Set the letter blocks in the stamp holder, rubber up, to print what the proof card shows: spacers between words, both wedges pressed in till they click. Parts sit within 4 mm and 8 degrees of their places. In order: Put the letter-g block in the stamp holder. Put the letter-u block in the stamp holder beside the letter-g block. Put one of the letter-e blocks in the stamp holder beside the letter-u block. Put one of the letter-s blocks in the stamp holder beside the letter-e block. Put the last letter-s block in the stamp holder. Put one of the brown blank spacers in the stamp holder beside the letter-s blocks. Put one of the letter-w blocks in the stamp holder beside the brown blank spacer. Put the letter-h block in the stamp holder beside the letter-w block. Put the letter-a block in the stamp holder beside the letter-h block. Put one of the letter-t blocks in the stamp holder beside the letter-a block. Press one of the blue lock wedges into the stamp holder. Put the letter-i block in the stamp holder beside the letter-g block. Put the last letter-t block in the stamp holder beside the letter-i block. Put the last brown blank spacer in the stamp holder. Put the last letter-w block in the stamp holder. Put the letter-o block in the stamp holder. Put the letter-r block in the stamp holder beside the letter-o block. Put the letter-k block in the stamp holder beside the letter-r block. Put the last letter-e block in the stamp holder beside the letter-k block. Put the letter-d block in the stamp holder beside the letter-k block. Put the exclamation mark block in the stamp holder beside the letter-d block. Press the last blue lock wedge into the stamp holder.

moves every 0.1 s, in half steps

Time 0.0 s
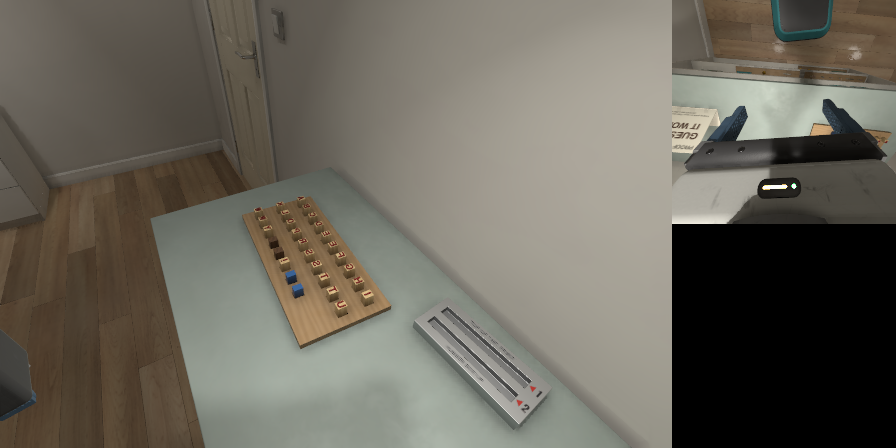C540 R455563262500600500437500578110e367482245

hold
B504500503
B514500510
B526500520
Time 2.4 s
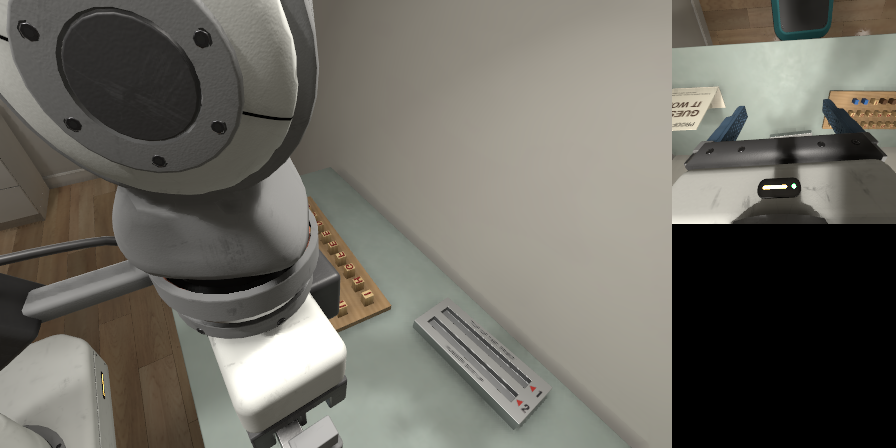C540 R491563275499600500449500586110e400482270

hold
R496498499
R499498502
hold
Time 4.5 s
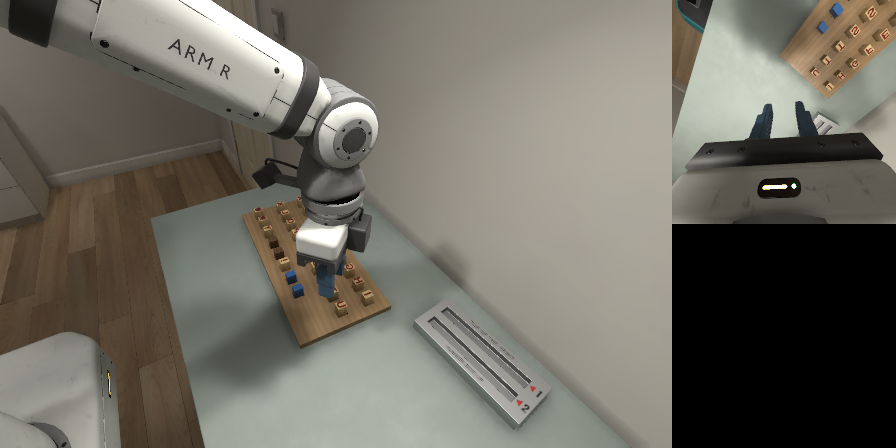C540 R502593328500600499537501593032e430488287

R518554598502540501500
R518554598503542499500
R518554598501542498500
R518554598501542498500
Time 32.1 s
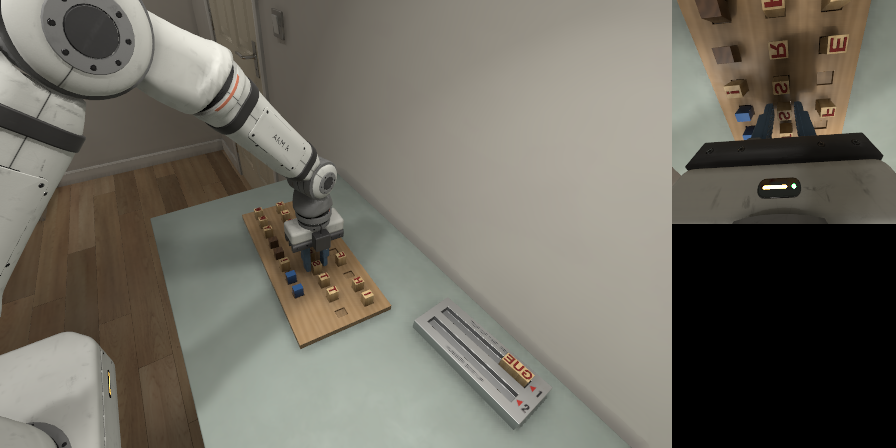C540 R493636375500600500590500544024e449512325

hold
hold
hold
R500496500
R500482500500500500490
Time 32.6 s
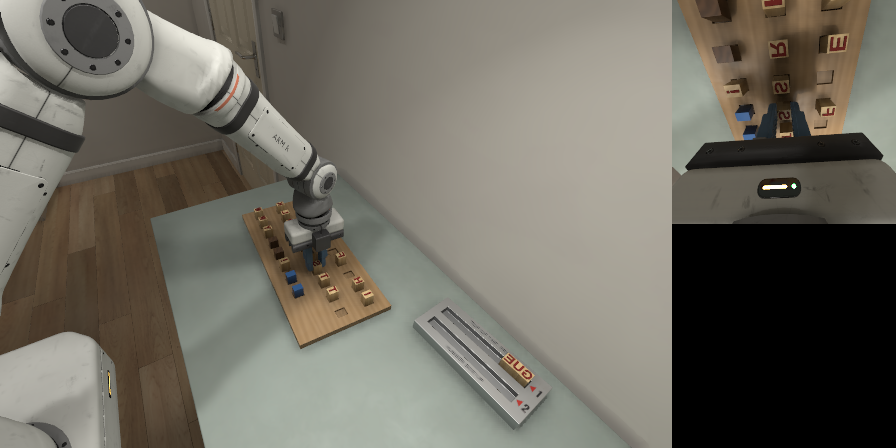C540 R493636374500600500590500544019e449512325

R502464501
R513438493500498500500
R528424484500496500500
R557438463500496500500
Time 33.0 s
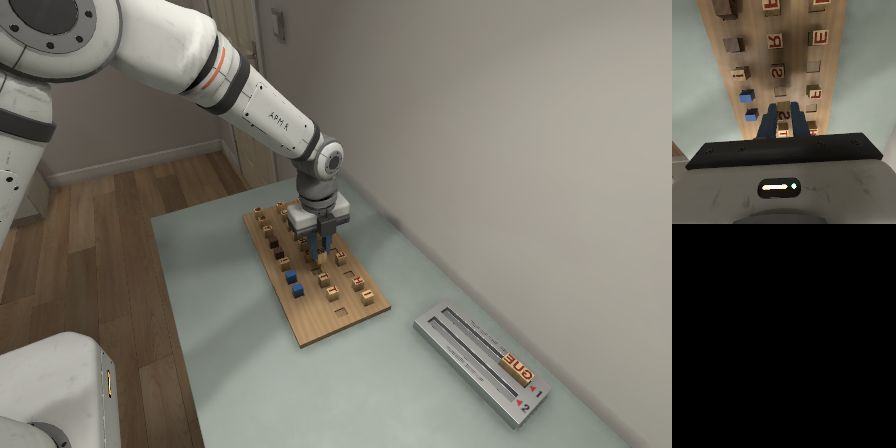C540 R496623372500600500589500546019e447507321

R583466448500496500500
R598490440498496499500
R601498439498494499500
R599500436
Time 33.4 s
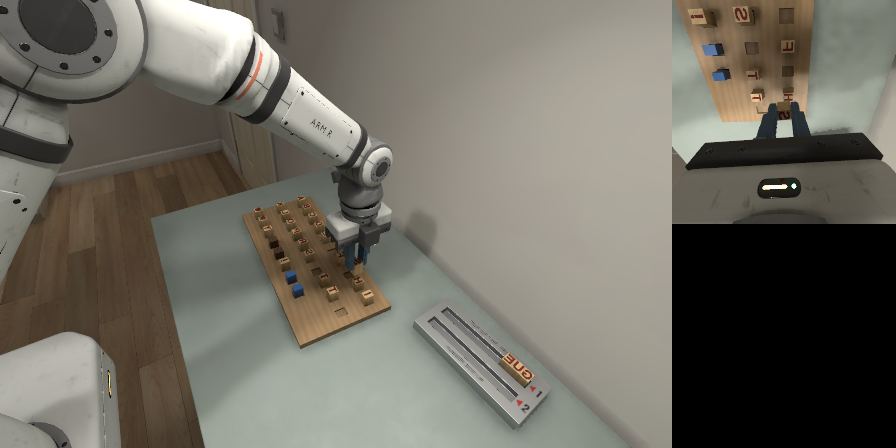C540 R516621360500600499587501549019e455508314

R599500436501496498500
R601500437501496498500
R599500438501494498500
R601500439
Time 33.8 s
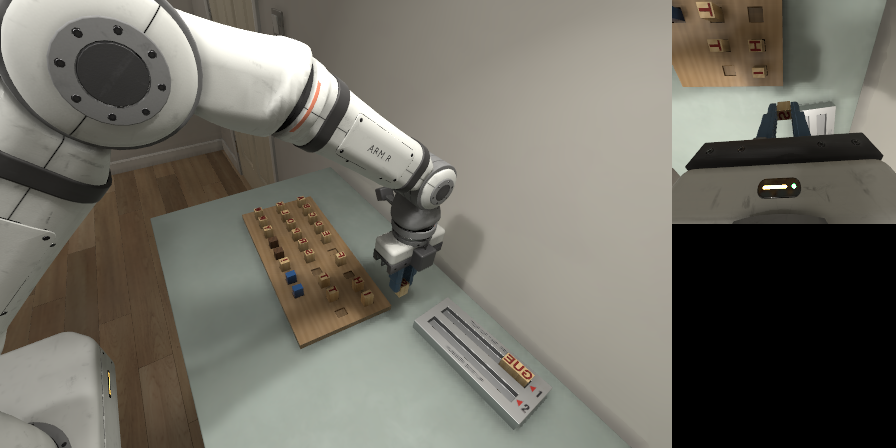C540 R536621347500600500586500551019e465513309

R599500438498496499500
R599500438498496499500
R599500438501494498500
R601500439501494498500
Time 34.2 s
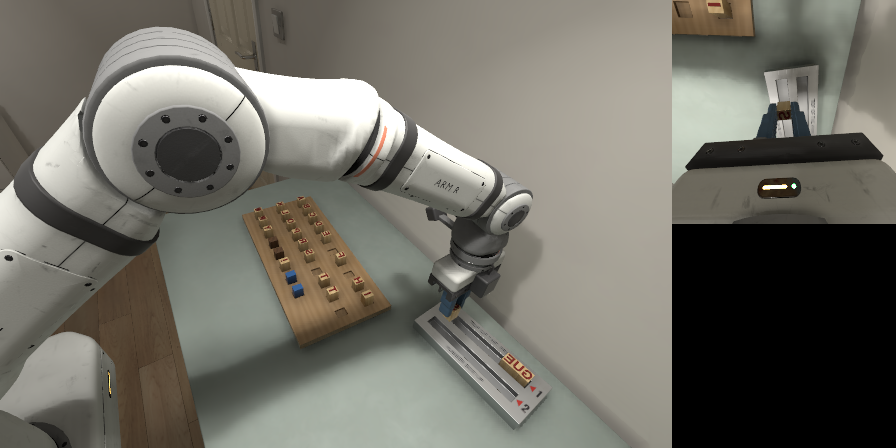C540 R556621334500600500584500554019e476522303

R596502440
R583510448501496498500
R565518457501496498500
R541522475
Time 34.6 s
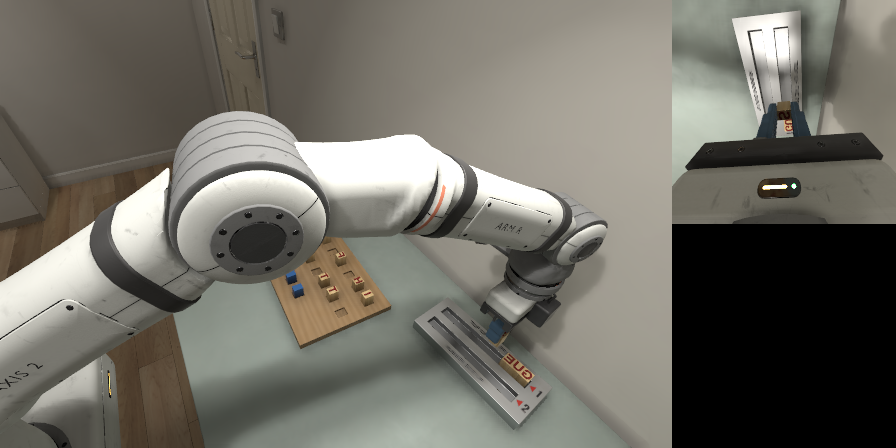C540 R572624324500600500582500557019e486534299

R520522489
R505514497
hold
hold
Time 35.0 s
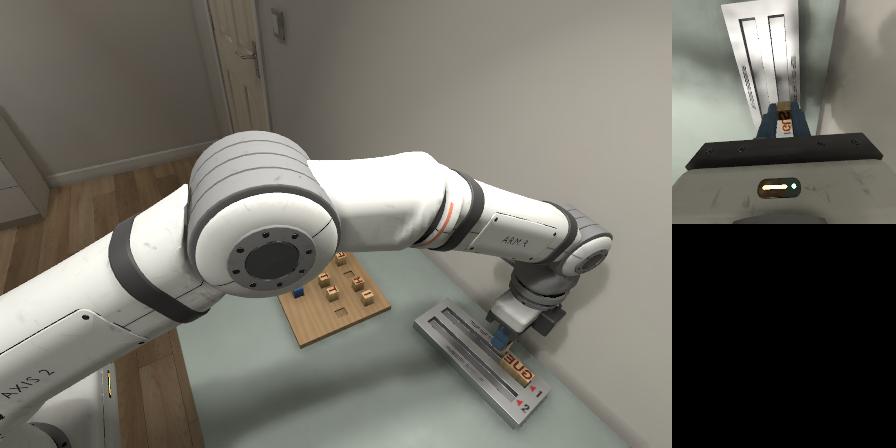C540 R573626323501600500582499557019e488537298

R500498500
R500500500
R500512500
R500524500
R500530500
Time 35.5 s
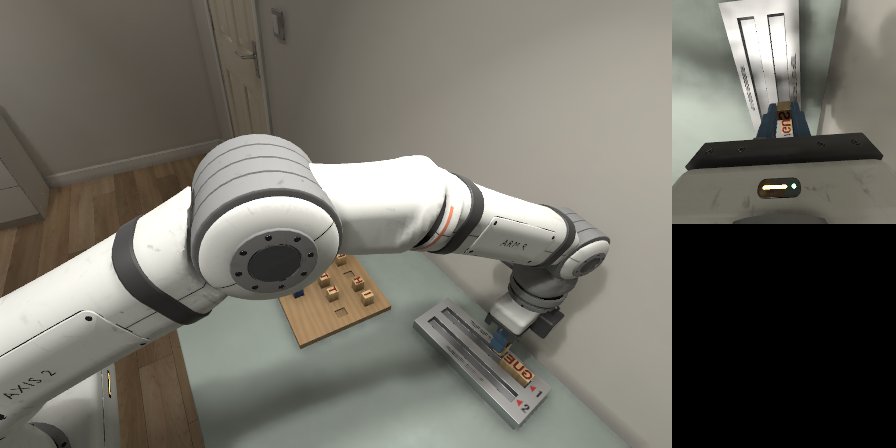C540 R573628323501600500582499557019e489538298

R500526500
R498524499
R500522500
R501518498
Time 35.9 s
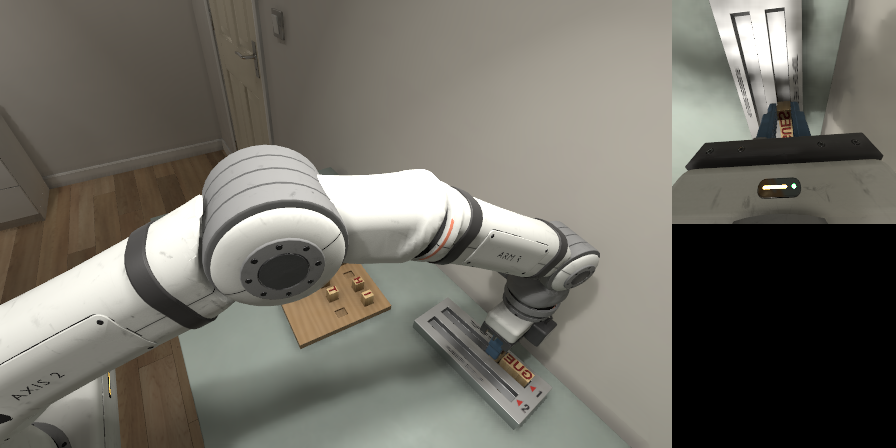C540 R573634323501600500582499557019e490541299

R503512497
R501506496
hold
hold
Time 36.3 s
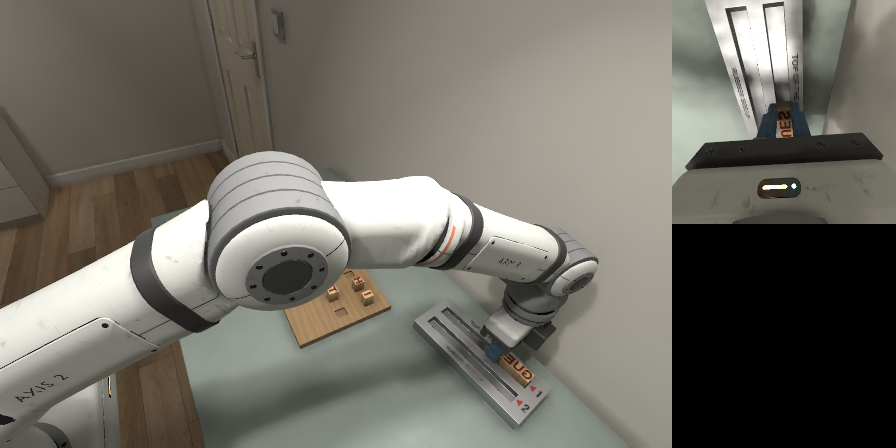C540 R574635323501600500582499557019e491541298

R500500500500498500510
R500500500500498500504
hold
hold
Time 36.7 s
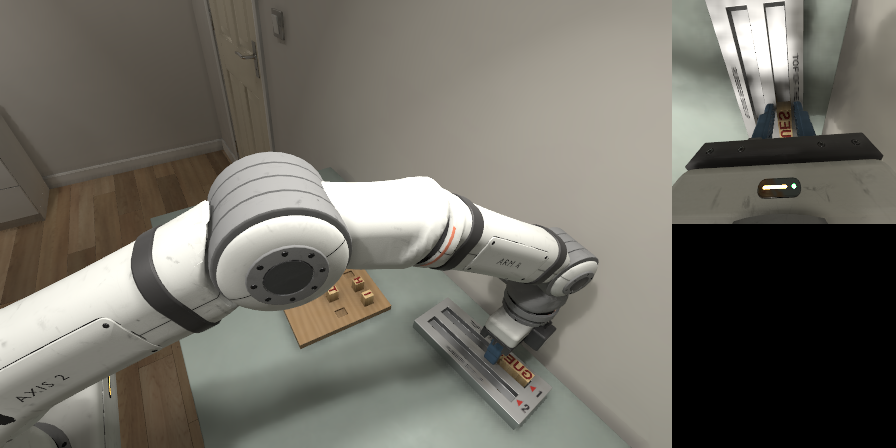C540 R574635323501600500582499557023e491542298

hold
hold
R498488499500500500504
R497466501
R479450514500502500500
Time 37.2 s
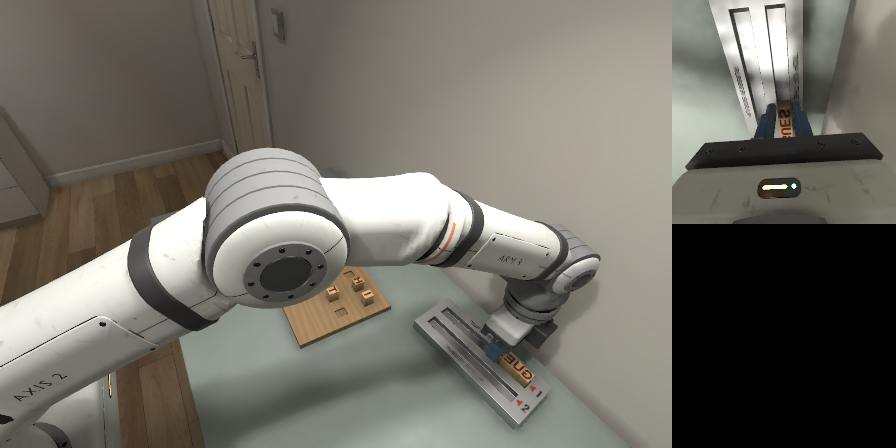C540 R573633323501600500582499557027e490540298

R447450536500504500500
R418464556500504500505
R407482565500504500500
R404494567499504502500
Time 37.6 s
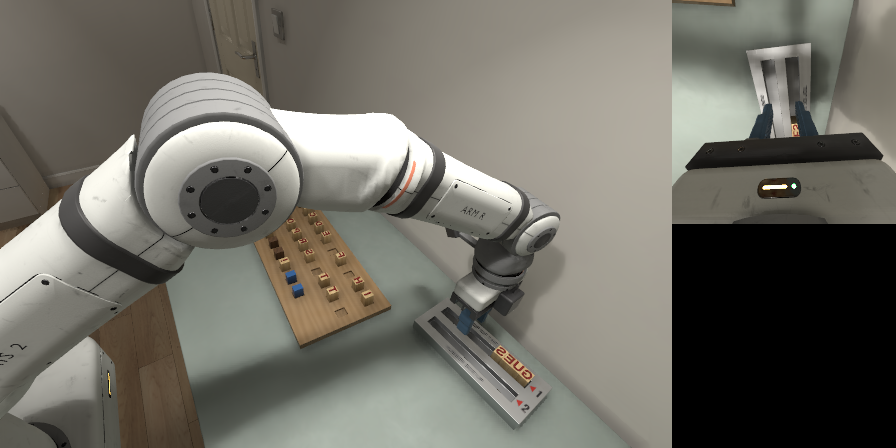C540 R560625333501600500584499555032e481527302

R404500567499504502500
R402500568500506500500
R400500567500506500500
R402498568499504502500
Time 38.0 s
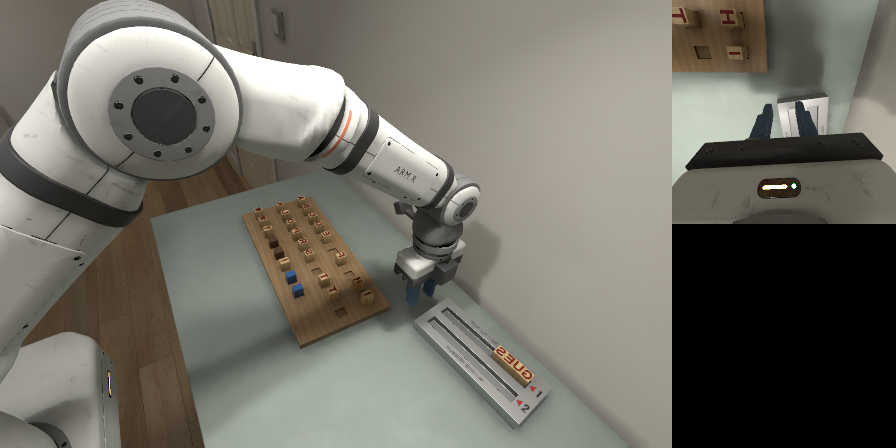C540 R540625347501600500585499552032e470518309

R402498568499504502500
R402500568501504503500
R402500568501504503500
R403498569500504500500
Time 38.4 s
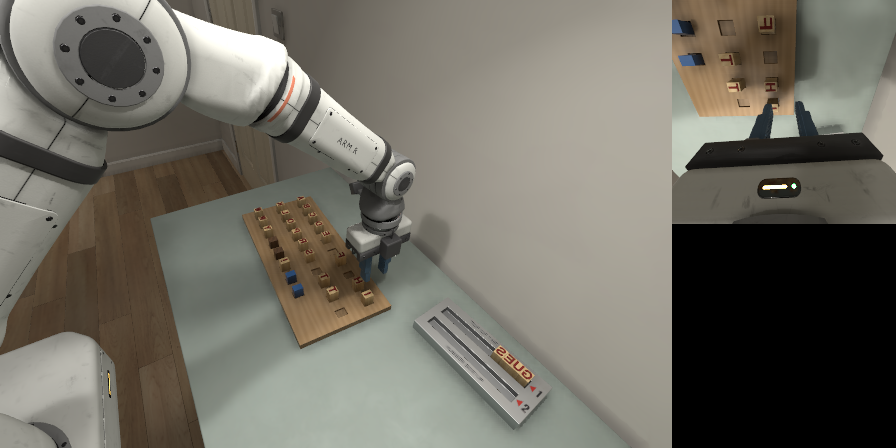C540 R520625361500600500587500549032e460513315

R402500568500506500500
R402500568
R402500566501504503500
R410504562499504502500
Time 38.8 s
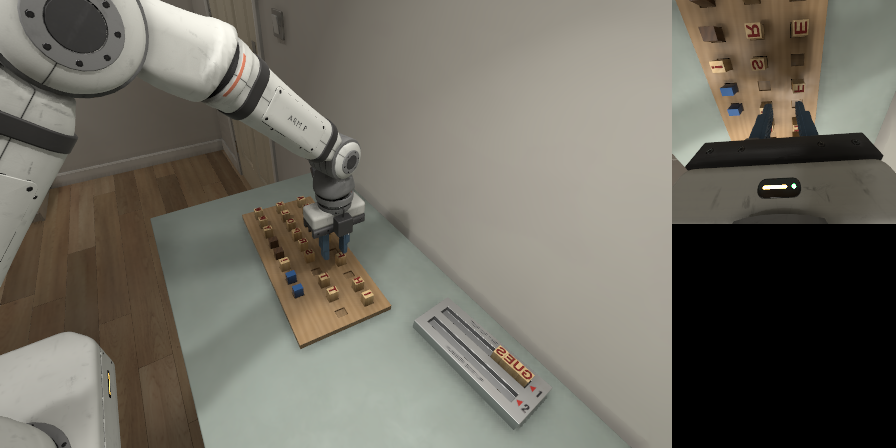C540 R500625375501600499588500547032e450510322

R423514552499506502500
R446522538
R473524521502502501500
R489518507
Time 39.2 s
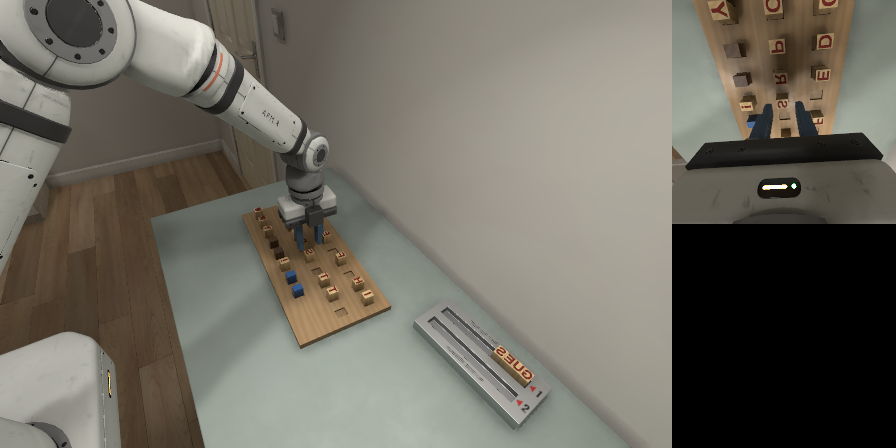C540 R489629383500600499590500544032e445511327

hold
hold
R500500500
hold
R500508500
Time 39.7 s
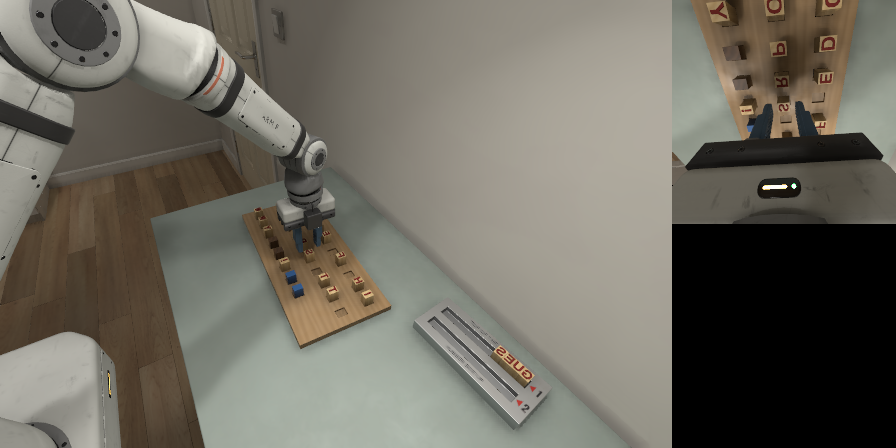C540 R488630384500600500590500544032e445511328

R498520499
R498528499500500500496
R498528499
R501520498
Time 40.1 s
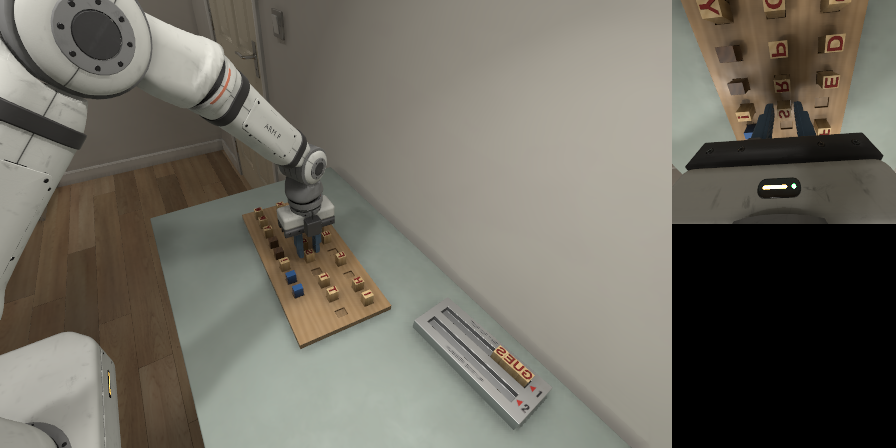C540 R488636383500600500590500544028e447513329

hold
hold
hold
R500500500500500500484
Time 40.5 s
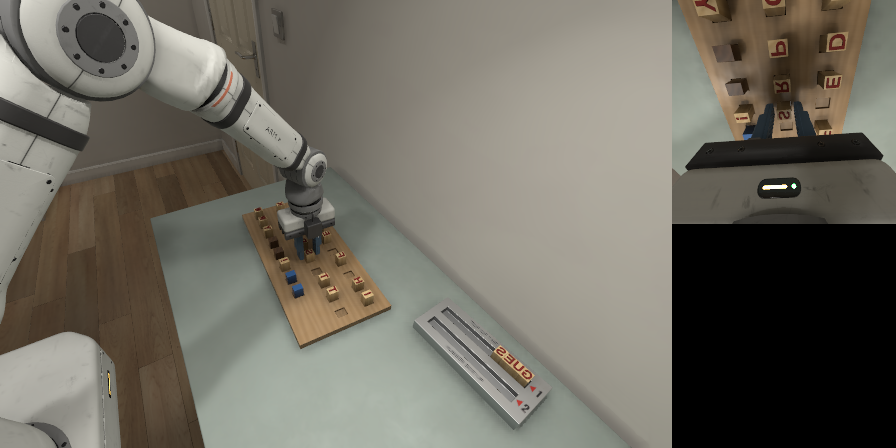C540 R488636383500600500590500544023e447514330

R500500500
hold
hold
R500492500
R500476500500500500490
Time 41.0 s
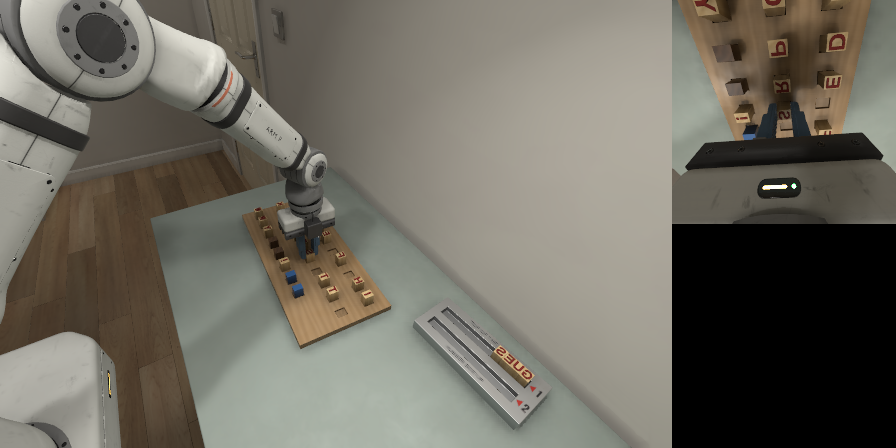C540 R488636383500600500590500544019e447514330

R503454497
R513430491500498500500
R534430477500496500500
R561450458500496500500
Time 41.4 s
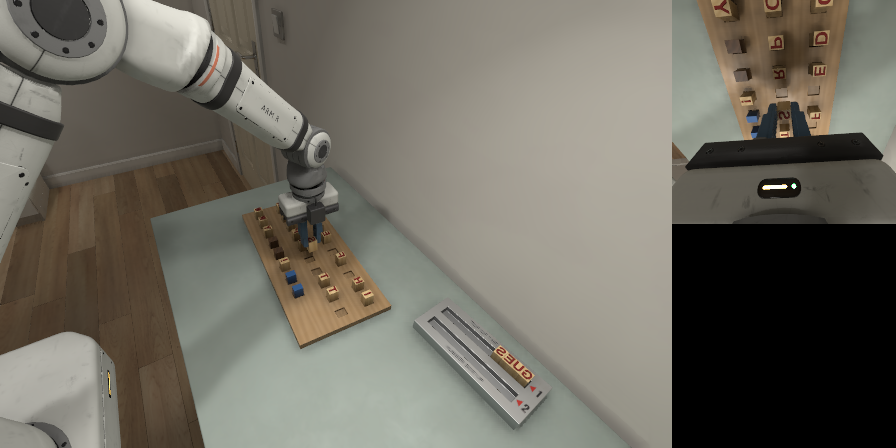C540 R491624381500600500589500545019e445508324

R584476444500496500500
R594490439500496500500
R593498437498496499500
R593500437498496499500
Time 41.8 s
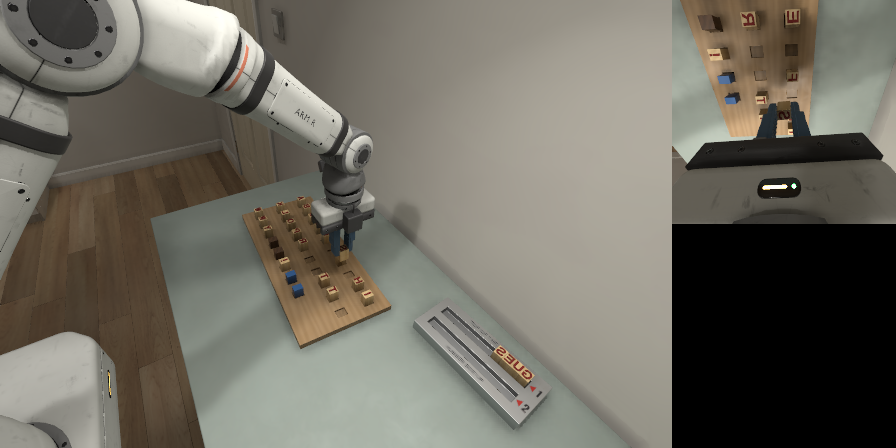C540 R509621369500600500588500548019e453509318

R592502439498496499500
R592500439501496498500
R592500439501496498500
R593498437501496498500
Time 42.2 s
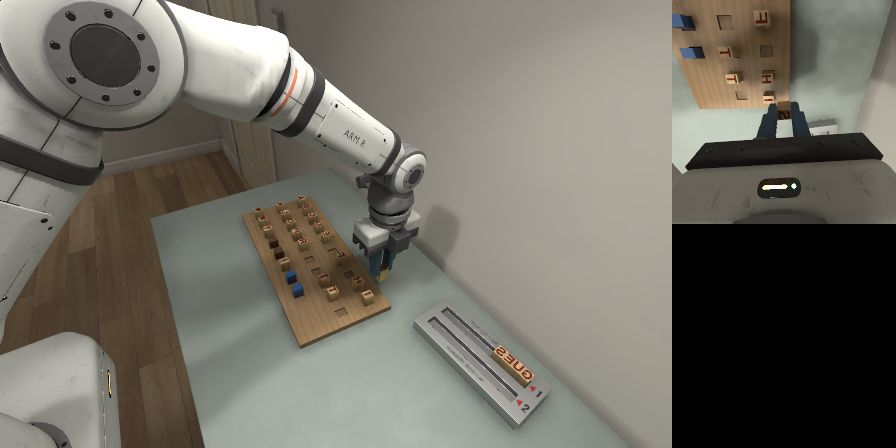C540 R528621357500600500586500550019e462513312

R593500437500496500500
R592500439501496498500
R592500439499496497500
R592500439499494497500
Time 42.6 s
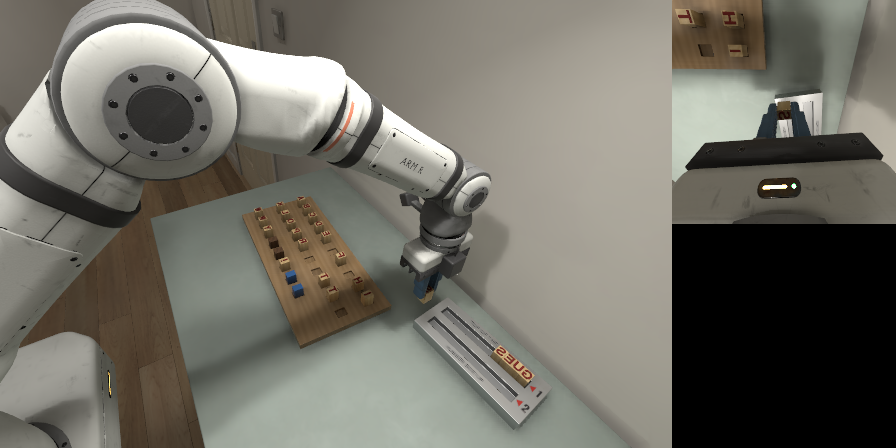C540 R546621344500600500585500553019e472519307

R592500439
R590502438500496500500
R580506445500496500500
R567516454500496500500
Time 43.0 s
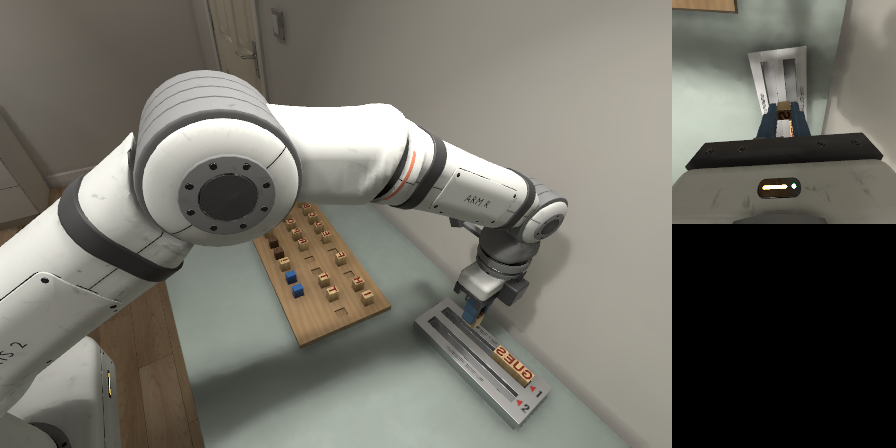C540 R564622331500600500583500556019e483530301

R547522469
R526522483501498498500
R508516494
hold
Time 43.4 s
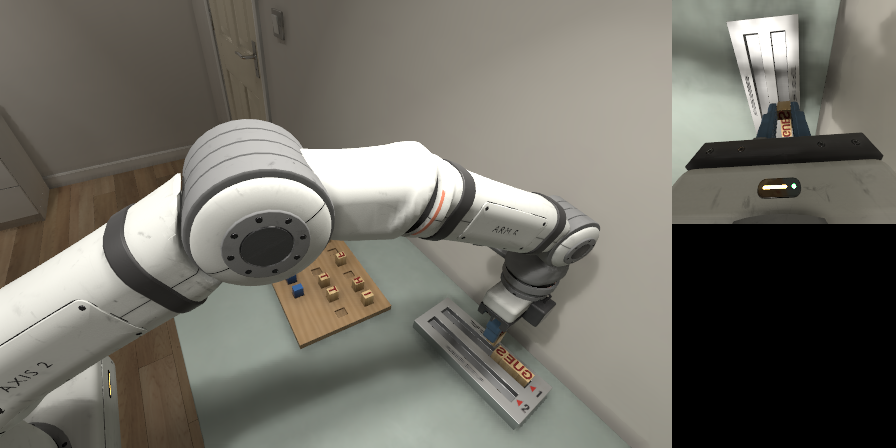C540 R571626327501600500582499557019e487536300

R500502500
hold
hold
R498512499
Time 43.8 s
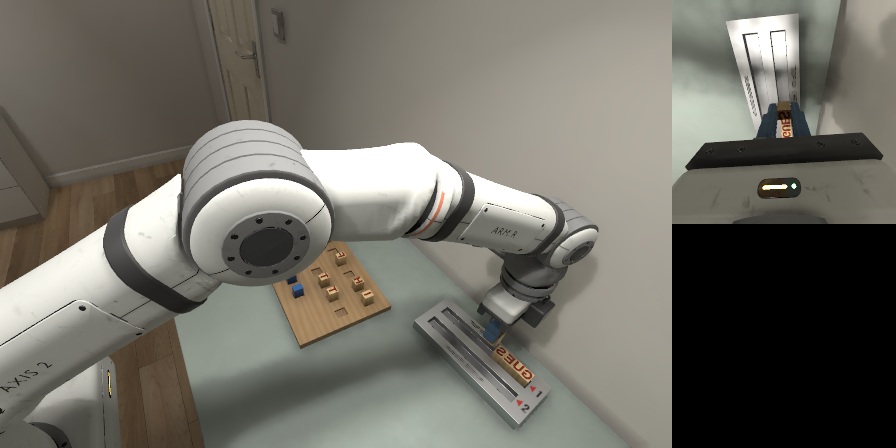C540 R571626327501600500582499557019e487536300

R498524499
R500530500
R500526500
R500524500
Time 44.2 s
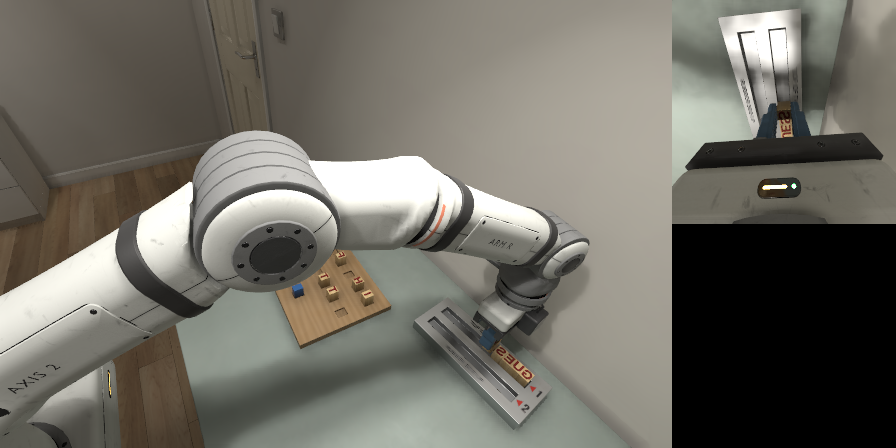C540 R571632327501600500582499557019e488538300

R501522498
R501518496
R501512496
hold
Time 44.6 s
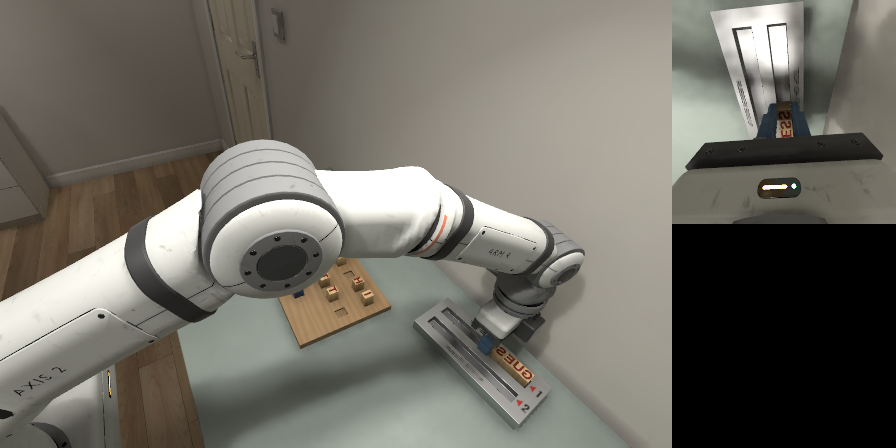C540 R571635326501600500582499557019e489540300

R501502498
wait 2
R500502500498500499510
R500502500498500499504
hold
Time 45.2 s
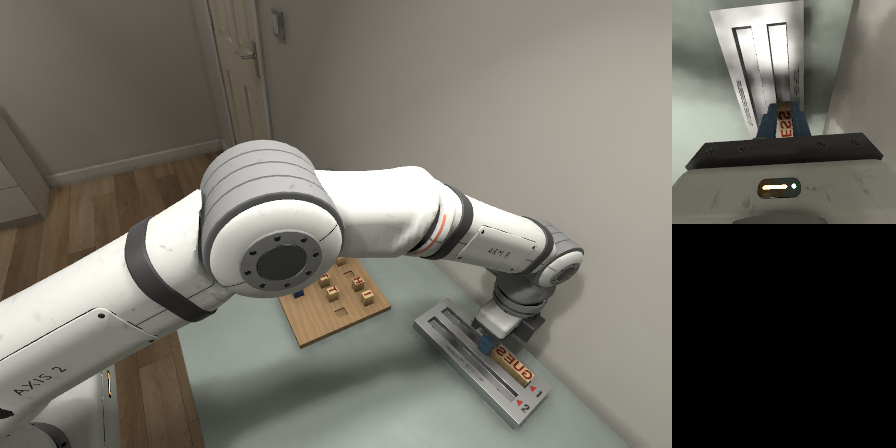C540 R571635326501600500582500557024e489540300

hold
R500486500
R497464501500500500504
R477450512
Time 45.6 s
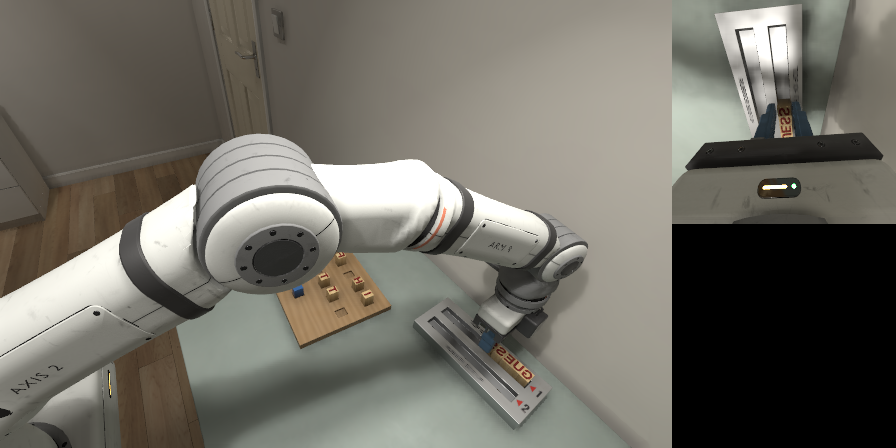C540 R571631326501600500582499557023e489539300

R444450531500502500500
R416464549500504500505
R401482557500506500500
R396496560
